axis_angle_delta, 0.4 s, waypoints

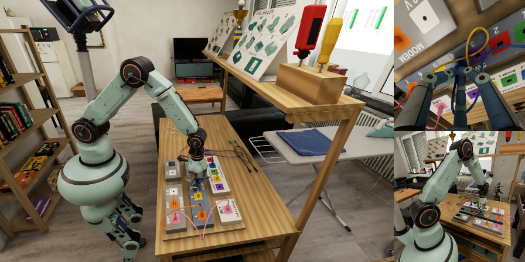R 461 -166 911, 1 0 -100, 87 49 1, 2, tips 0 -13 147, 9 -1 148, -1 5 146. Base. Camera 351 -819 1580, 14 85 -50, 99 -16 0

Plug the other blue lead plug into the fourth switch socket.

position: 0.0 0.0 -1.3; rotation: 0.21 0.98 -0.06 0.3; gripper: 0.9; thumb: 0.0 2.1 -1.1; index: -2.7 -1.1 -1.9; middle: 1.9 -1.5 -1.6
base: 0.0 0.0 0.0
